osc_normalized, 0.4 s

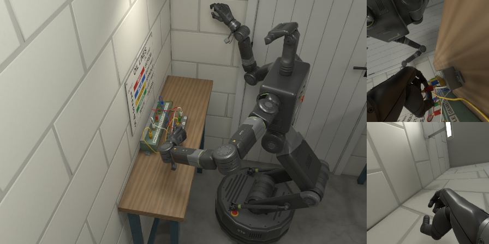R 534 -297 431, 96 -27 -2, 10 30 95, 12, tips 17 28 106, 17 66 108, 6 44 74, -10 40 66, -22 40 60. L 423 347 81, 76 -56 -34, 58 81 -5, 2, tips 18 -34 106, 18 -58 107, 6 -45 62, -10 -43 55, -22 -42 50. Base. Camera -193 1398 1296, 34 -64 -69, -88 -47 0

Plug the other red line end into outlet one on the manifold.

[-0.001, 0.002, 0.001, 0.000, 0.000, 0.000, 0.75, 0.000, 0.000, 0.000, 0.000, 0.000, 0.000, 0.000, 0.000, 0.000, 0.000, 0.000, 0.000, 0.000, 0.000, 0.000, -0.019, -0.004, -0.086, 0.035, 0.020, 0.014, 1.00, 0.000, 0.000, 0.000, 0.000, 0.000, 0.000, 0.000, 0.000, 0.000, 0.000, 0.000, 0.000, 0.000, 0.000, 0.000, 0.000, 0.000, 0.000]
